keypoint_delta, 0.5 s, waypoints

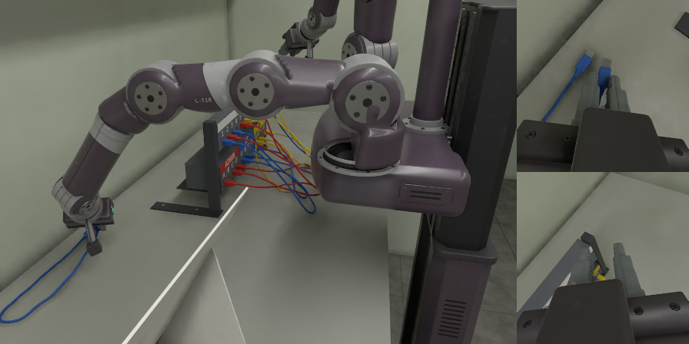R 91 203 1376, -37 53 77, 90 0 43, 28. L -386 514 839, -18 72 67, 97 3 22, 14. Base. Camera 563, 0 41 91, 100 1 0

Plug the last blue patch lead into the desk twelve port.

R500500500501500500501500500 L500459500489500497515501503 B500500500
